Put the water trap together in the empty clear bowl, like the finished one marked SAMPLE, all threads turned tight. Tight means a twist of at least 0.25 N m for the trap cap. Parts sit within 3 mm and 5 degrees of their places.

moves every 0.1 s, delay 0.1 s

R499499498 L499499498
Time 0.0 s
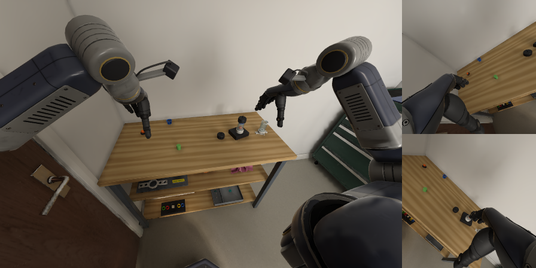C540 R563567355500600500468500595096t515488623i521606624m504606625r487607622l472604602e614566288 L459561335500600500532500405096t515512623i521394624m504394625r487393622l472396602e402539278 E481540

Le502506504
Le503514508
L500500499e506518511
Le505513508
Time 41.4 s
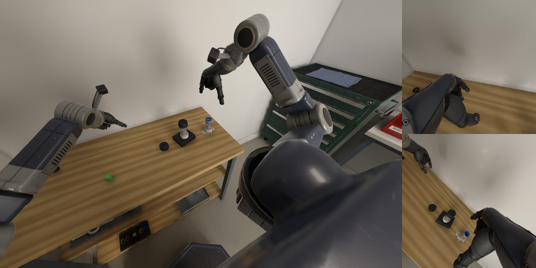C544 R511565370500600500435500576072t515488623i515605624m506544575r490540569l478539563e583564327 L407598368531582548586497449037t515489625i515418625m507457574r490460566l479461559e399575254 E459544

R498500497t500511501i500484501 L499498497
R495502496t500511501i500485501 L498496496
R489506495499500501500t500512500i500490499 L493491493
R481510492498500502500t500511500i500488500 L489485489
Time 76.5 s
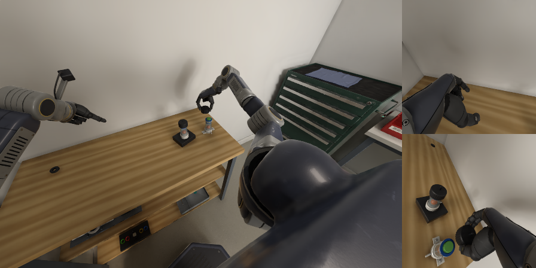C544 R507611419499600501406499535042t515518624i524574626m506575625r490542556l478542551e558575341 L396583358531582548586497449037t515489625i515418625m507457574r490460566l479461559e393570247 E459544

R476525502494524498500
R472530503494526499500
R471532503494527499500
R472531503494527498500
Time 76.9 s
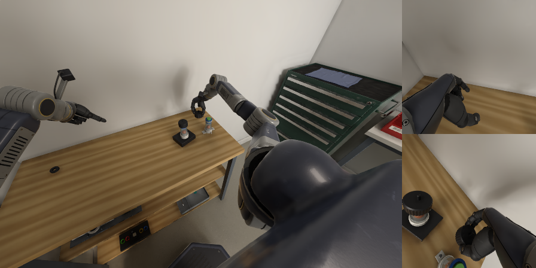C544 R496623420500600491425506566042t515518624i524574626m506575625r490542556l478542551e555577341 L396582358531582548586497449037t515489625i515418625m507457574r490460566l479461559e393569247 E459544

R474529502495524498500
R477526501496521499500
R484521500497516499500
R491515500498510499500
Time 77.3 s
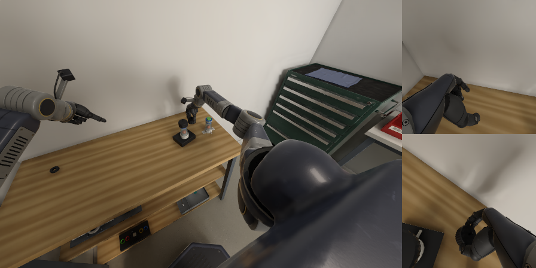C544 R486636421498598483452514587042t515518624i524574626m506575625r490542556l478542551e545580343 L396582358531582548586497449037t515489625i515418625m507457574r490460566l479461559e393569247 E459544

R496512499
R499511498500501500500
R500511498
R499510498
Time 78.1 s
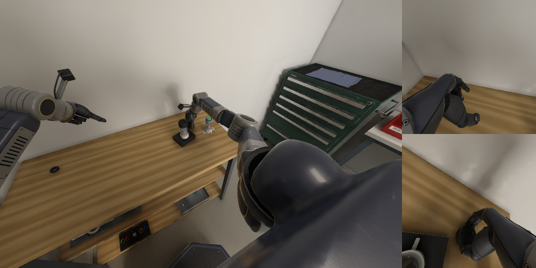C544 R484645422497598482458515589042t515517624i524574626m506575625r490543556l478542551e540584342 L396582358531582548586497449037t515489625i515418625m507457574r490460566l479461559e393569247 E459544

Rt500498500i500502500m500502500r500499500
Rt500498500i500503500m500504500
Rt500497500i500504500m500504500
Rt500491500i500510500m500510500r500499502l500498504
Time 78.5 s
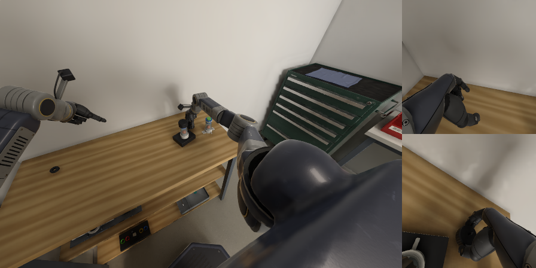C544 R484645422497598482457515589049t515514625i524577626m506579626r490542556l478542551e540584342 L396582358531582548586497449037t515489625i515418625m507457574r490460566l479461559e393569247 E459544

Rt500493500i500508500m500507500r500499506l500499503
Rr500499505l501498506
Rl501500503
Rt500501500r500500502l500500503
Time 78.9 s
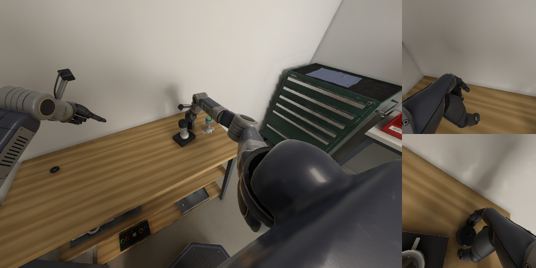C544 R484645422497598482458515589064t515507625i524586626m506586626r490541561l478540556e540584342 L396582358531582548586497449037t515489625i515418625m507457574r490460566l479461559e393569247 E459544

Rr500500502l500500502
Rr500500502
Rr500500502
Rr500500502l501500501
Rr500500502
hold
Rl500499501
R500497499e497495502
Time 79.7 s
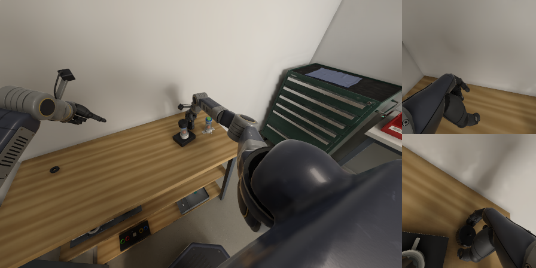C544 R484645422497598482457515589063t515508625i524586626m506586626r490540566l479540559e540584342 L396582358531582548586497449037t515489625i515418625m507457574r490460566l479461559e393569247 E459544

R500494499
R501486499
R501479499500499500500
R500476500502494500500
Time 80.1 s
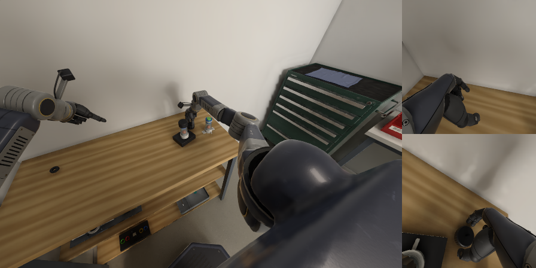C544 R484641422497598482457515589063t515508625i524586626m506586626r490540566l478539560e541582343 L396582358531582548586497449037t515489625i515418625m507457574r490460566l479461559e393569247 E459544

R499479498504488501500
R499484497506482501500
R499490497507477501500
R499493496507476501500
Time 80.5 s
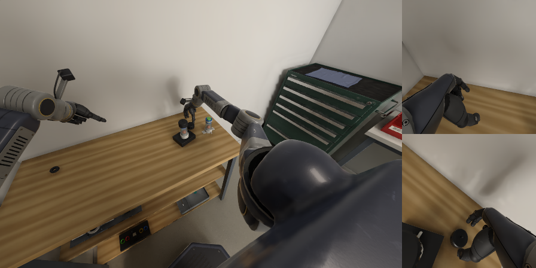C544 R484633422500599489439509579063t515508625i524586626m506586626r490540566l478539560e544580343 L396582358531582548586497449037t515489625i515418625m507457574r490460566l479461559e393569247 E459544

R500494496507478501500
R499495496506482501500
R500496497504486500500
R500498498502491500500
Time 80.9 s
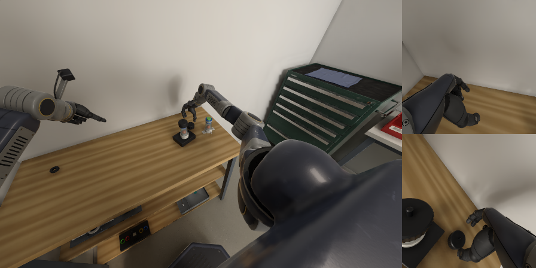C544 R483631422501600498418501557063t515508625i524586626m506586626r490540566l478539560e545582342 L396582358531582548586497449037t515489625i515418625m507457574r490460566l479461559e393569247 E459544

R500498498501496500500
R500499498501499500500
R500499498
hold
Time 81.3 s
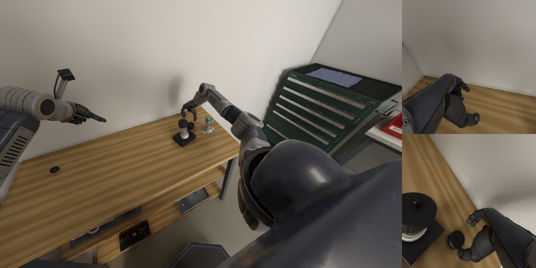C544 R483631422501600500415501552063t515508625i524586626m506586626r490540566l478539560e544582343 L396582358531582548586497449037t515489625i515418625m507457574r490460566l479461559e393569247 E459544

hold
R500500498
R500503498e498497501
R500510498
R501516498
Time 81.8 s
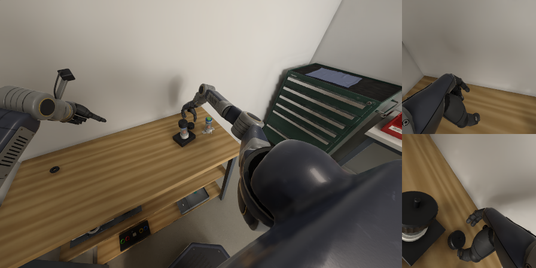C544 R483633422501600500415501552063t515508625i524586626m506586626r490540566l478539560e544582343 L396582358531582548586497449037t515489625i515418625m507457574r490460566l479461559e393570247 E459544

R500521498500500501500
R500521498
R499518498
R500513498t500503500i500497500m500496500
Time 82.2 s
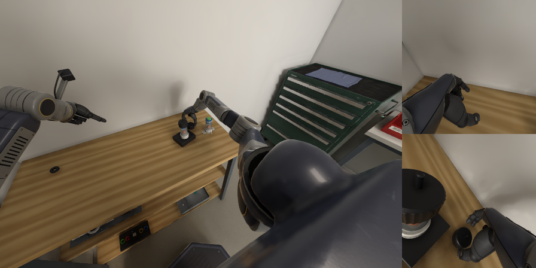C544 R483642422500600500415500552063t515508625i524586626m506586626r490540566l478539560e543586342 L396583358531582548586497449037t515489625i515418625m507457574r490460566l479461559e393569247 E459544

R500508498t500504500i500496500m500495500
R500504498500501500500i500496500m500495500
Rt499504500i500495500m500495500
Rt499504500i500495500m500495500
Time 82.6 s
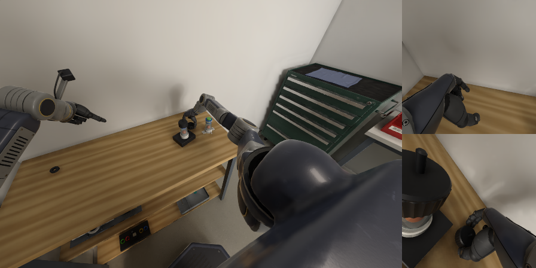C544 R483646422500600499415500553055t515511625i524582626m506581626r490540566l478539560e541588341 L396583358531582548586497449037t515489625i515418625m507457574r490460566l479461559e393570247 E459544

Ri500495500m500494500
Rt500504500i500495500m500494500
Rt500504500i500494500m500498500
Rt500499500i500494500m500500499
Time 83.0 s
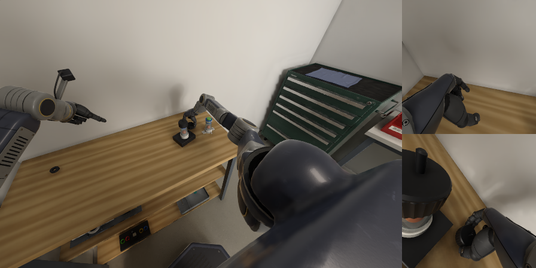C544 R483646422500600500415500553046t515514625i524575626m506576626r490540566l478539560e541588341 L396582358531582548586497449037t515489625i515418625m507457574r490460566l479461559e393570247 E459544

Rt501506499i499497499m500496498
Rt502520496i499492498m500490497r500500498l501501498
Rt503532492i498487497m500485496r500500497
Rt503534491i498484496m500484495l501500497
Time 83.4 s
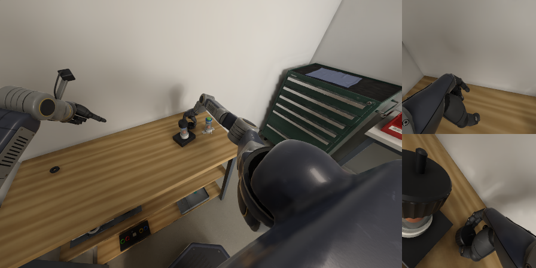C544 R483646422500600500415500553043t515516624i524574625m506574625r490540565l479539559e541588341 L396583358531582548586497449037t515489625i515418625m507457574r490460566l479461559e393569247 E459544

Rt502533491i498483496m499482495r500500497l500500497
Ri498482496r500500497
Rr500500497l500500498
R500497498t503534491i498483496r500500497l501501498
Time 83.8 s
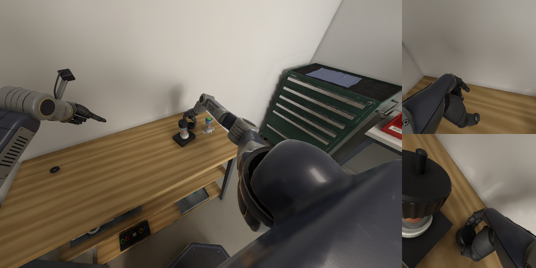C544 R483646422500600500415500553042t515516624i524573625m505574625r490540561l479540555e541588341 L396582358531582548586497449037t515489625i515418625m507457574r490460566l479461559e393570247 E459544

R501493498
R502483498r500501497l500501498
R505474498500499500500
R513465497500497500500
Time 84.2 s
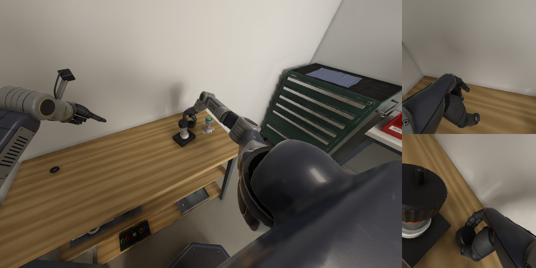C544 R484641422500600500415500553042t515516624i523573625m505573625r490541558l479541553e543587341 L396583358531582548586497449037t515489625i515418625m507457574r490460566l479461559e393569247 E459544

R520459496500495500500t502534490i499484496r500501499l500501498e516482503
R526455495500493500500
R529455495500492500500
R531458495500492500500r499501499
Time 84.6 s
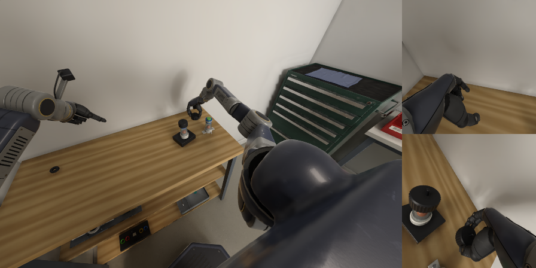C544 R493623420500600500411500545042t514516624i524573625m505574625r490542557l478542551e550580342 L396582358531582548586497449037t515489625i515418625m507457574r490460566l479461559e393569247 E459544

R532465495499491500500
R529485495499492500500
R523505496499495500500
R514511497499497500500
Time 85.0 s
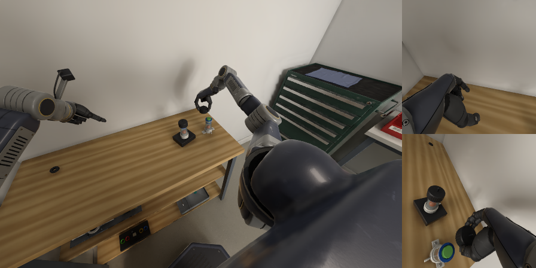C544 R506613419500600500406500535042t514516624i524573625m505574625r490542556l478542551e556574342 L396582358531582548586497449037t515489625i515418625m507457574r490460566l479461559e393569247 E459544

R506506498
hold
hold
hold
hold
